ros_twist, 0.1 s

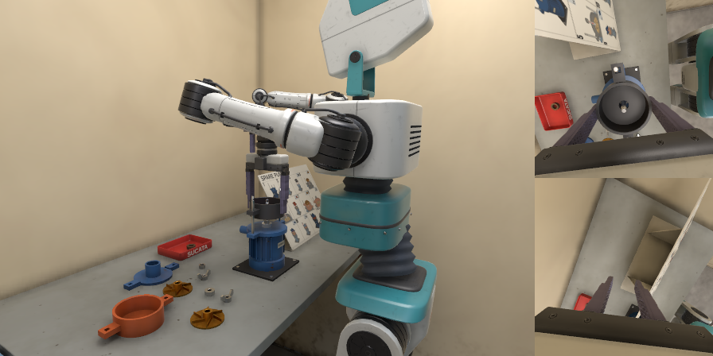R 566 -300 303, 0 0 -100, -97 -26 0, 50. L 351 -4 197, 0 0 -100, -100 3 0, 110. Base. Camera -190 880 457, 51 -84 -16, -85 -52 1

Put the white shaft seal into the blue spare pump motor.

right_twist: {linear: {x: 0.000, y: 0.000, z: 0.000}, angular: {x: 0.00, y: 0.00, z: 0.00}}
right_gripper: {position: 0.050}
left_twist: {linear: {x: 0.000, y: 0.000, z: -0.093}, angular: {x: 0.00, y: 0.00, z: 0.00}}
left_gripper: {position: 0.100}
cmd_vel: {linear: {x: 0.000, y: 0.000}, angular: {z: 0.00}}
